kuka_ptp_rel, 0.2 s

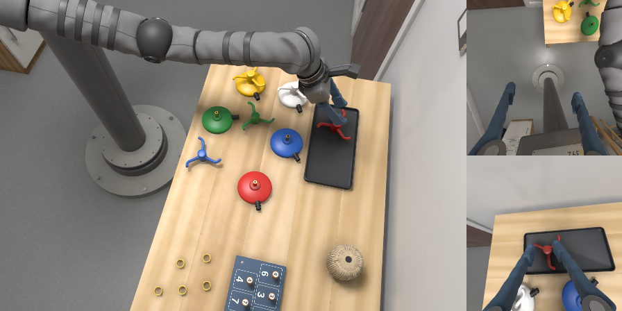R joints 61 -6 23 47 138 83 147, 836 -287 86, 55 -4 -83, -7 -100 0, 38. L joints 114 18 -83 115 -100 113 -140, 340 -4 327, 0 0 -100, -37 -93 0, 124. Camera 619 -812 874, -6 43 -90, 100 7 -3

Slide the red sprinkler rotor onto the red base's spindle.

R: PTP_REL {A1 -0.06, A2 0.15, A3 0.50, A4 -0.89, A5 0.27, A6 -1.21, A7 0.26}
